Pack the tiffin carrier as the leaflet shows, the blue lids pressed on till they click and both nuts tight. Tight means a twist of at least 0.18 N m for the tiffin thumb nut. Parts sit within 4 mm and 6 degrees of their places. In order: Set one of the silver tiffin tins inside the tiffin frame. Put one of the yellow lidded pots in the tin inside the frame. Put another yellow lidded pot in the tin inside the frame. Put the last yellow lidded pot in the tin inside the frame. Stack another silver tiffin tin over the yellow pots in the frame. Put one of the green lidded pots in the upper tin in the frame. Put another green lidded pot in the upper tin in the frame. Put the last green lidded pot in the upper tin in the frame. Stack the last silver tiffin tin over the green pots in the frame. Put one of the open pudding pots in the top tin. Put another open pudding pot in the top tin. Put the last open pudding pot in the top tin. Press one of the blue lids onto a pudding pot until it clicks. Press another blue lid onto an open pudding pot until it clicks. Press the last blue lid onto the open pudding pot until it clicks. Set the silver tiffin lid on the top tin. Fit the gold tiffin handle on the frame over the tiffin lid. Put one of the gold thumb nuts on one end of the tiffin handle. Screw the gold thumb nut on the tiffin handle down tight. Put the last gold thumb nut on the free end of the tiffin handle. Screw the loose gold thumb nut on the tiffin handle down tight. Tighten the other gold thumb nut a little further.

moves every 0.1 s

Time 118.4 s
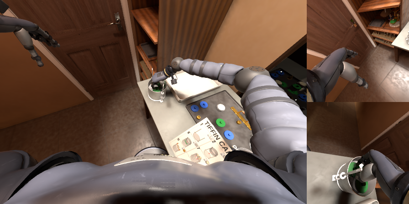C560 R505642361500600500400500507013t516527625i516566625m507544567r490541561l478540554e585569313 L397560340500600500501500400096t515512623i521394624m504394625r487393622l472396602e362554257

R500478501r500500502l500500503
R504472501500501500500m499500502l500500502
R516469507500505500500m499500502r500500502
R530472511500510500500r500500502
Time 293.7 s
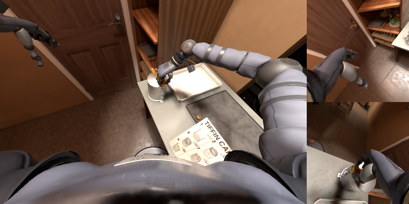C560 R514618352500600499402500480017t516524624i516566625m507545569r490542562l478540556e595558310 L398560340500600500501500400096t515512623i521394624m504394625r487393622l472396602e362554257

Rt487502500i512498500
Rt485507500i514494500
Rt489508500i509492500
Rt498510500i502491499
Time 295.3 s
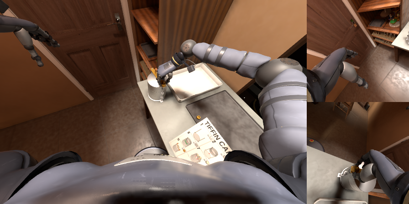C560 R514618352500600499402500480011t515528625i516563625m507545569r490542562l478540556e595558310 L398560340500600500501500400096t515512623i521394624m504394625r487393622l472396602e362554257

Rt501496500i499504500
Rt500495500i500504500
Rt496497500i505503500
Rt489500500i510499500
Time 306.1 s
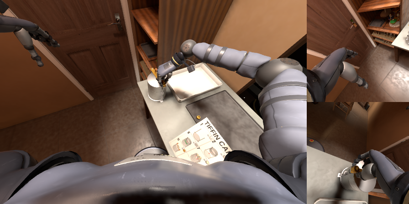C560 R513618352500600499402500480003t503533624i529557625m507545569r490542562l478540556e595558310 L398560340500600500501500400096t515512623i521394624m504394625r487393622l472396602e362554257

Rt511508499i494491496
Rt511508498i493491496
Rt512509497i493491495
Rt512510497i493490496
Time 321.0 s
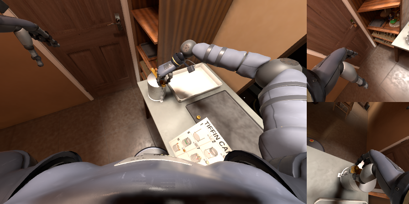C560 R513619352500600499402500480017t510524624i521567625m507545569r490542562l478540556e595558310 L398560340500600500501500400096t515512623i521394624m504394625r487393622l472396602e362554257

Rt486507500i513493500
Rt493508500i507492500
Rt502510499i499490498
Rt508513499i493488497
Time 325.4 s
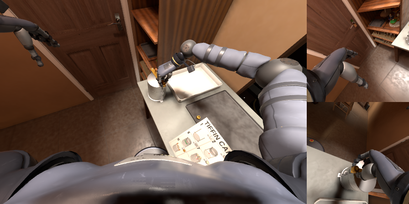C560 R513619352500600499402500480003t502534624i529557625m507545569r490542562l478540556e595558310 L398560340500600500501500400096t515512623i521394624m504394625r487393622l472396602e362554257

hold
Rt511507499i494491496
Rt511508498i494491496
Rt511509498i494491496
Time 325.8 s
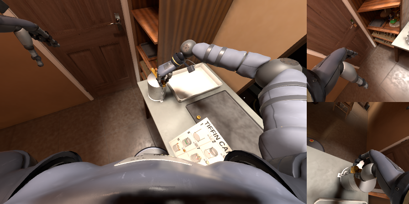C560 R513619352500600499402500480007t506530625i526559625m507545569r490542562l478540556e595558310 L398560340500600500501500400096t515512623i521394624m504394625r487393622l472396602e362554257

Rt511510497i493490496
Rt511511497i494490496
Rt511512496i495489495
Ri497488496
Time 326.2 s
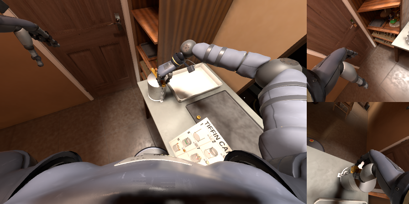C560 R513619352500600499402500480011t514528625i518562625m507545569r490542562l478540556e595558310 L398560340500600500501500400096t515512623i521394624m504394625r487393622l472396602e362554257

Rt503500499i496501499
Rt501497500i498503500
Rt500496500i499505500
Rt498497500i502503500
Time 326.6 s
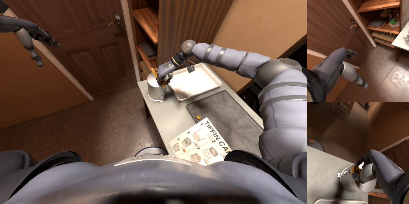C560 R513619352500600499402500480016t516524624i515566625m507545569r490542562l478540556e595559310 L397560340500600500501500400096t515512623i521394624m504394625r487393622l472396602e362554257

R500500500t492499500i508501500
Rt487503500i513497500
Rt486507500i514494500
Rt491508500i508493500
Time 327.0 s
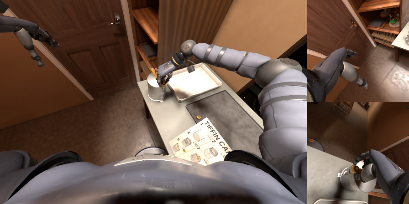C560 R513619352500600499402500480012t501527625i530563625m507545569r490542562l478540556e595559310 L398560340500600500501500400096t515512623i521394624m504394625r487393622l472396602e362554257

Rt500510500i501491499
Rt507512499i494488497
Rt510512498i493487496
Rt511508499i494490497
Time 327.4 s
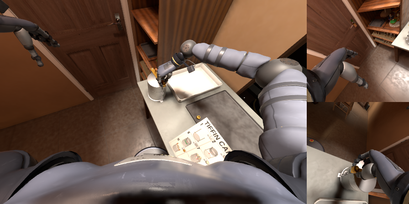C560 R513619352500600499402500480003t502534624i529557625m507545569r490542562l478540556e595559310 L398560340500600500501500400096t515512623i521394624m504394625r487393622l472396602e362554257

Rt511507499i494491497
Rt512507498i494491496
Rt512508498i494491496
Rt512509497i494490495
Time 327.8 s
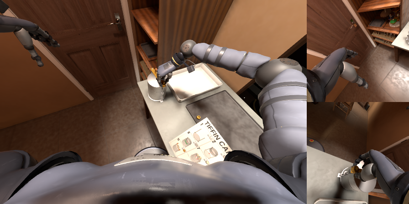C560 R513619352500600499402500480008t507530625i525560626m507545569r490542562l478540556e595559310 L398560340500600500501500400096t515512623i521394624m504394625r487393622l472396602e362554257

Rt512510497i494490496
Rt511512496i494489495
Rt510513496
Ri497488496
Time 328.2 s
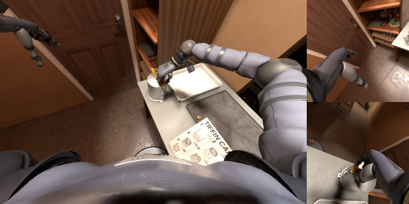C560 R513619352500600499402500480011t515527624i517562625m507545569r490542562l478540556e595559310 L398560340500600500501500400096t515512623i521394624m504394625r487393622l472396602e362554257

Rt503499500i498502500
Rt501496500i499505500
Rt499495500i501505500
Rt494497500i505502500
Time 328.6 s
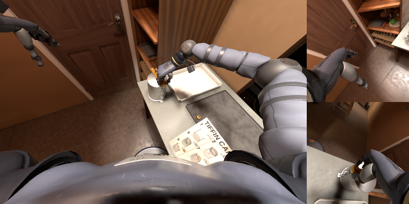C560 R513619352500600499402500480017t516524625i516567625m507545569r490542562l478540556e595559310 L398560340500600500501500400096t515512623i521394624m504394625r487393622l472396602e362554257

Rt488501500i511498500
Rt485506500i514494500
Rt489508500i511493500
Rt497509499i504492499
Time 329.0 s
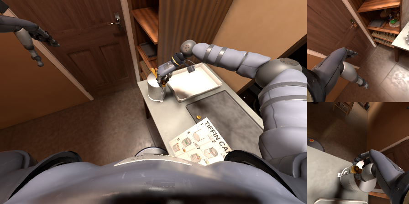C560 R513619352500600499402500480011t501527625i530562625m507545569r490542562l478540556e595559310 L398560340500600500501500400096t515512623i521394624m504394625r487393622l472396602e362554257

Rt505511499i496489498
Rt510513498i493487496
Rt511508499i494490497
hold
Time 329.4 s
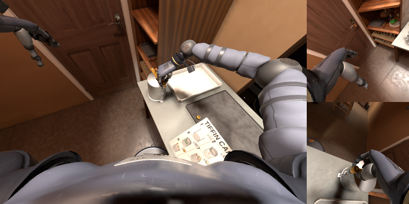C560 R513619352500600499402500480003t503533624i529557625m507545569r490542562l478540556e595559310 L398560340500600500501500400096t515512623i521394624m504394625r487393622l472396602e362554257

Rt511507499i494491496
Rt511508498i493491496
Rt511509498i492491496
Rt511510497
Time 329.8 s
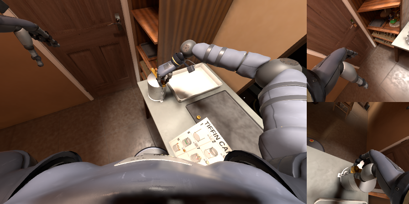C560 R513619352500600499402500480009t508529625i523561626m507545569r490542562l478540556e595559310 L398560340500600500501500400096t515512623i521394624m504394625r487393622l472396602e362554257

Rt511511496i494489495
Rt510513496
Rt509513496i497488496
Rt503500500i497501500
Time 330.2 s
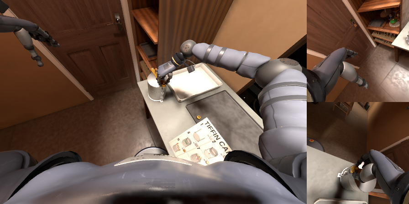C560 R513619352500600499402500480011t515527624i516562625m507545569r490542562l478540556e595559310 L398560340500600500501500400096t515512623i521394624m504394625r487393622l472396602e362554257

Rt501497500i498504500
Rt500496500i499505500
Rt497497500i503503500
Rt491500500i509500500
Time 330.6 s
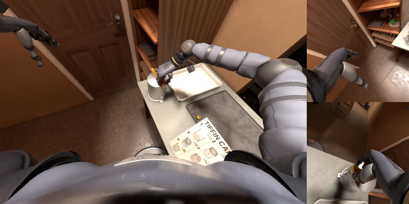C560 R513619352500600499402500480018t514524625i517567625m507545569r490542562l478540556e595559310 L398560340500600500501500400096t515512623i521394624m504394625r487393622l472396602e362554257

Rt486504500i513496500
Rt486507500i513493500
Rt493508499i507492499
Rt502510499i499490498
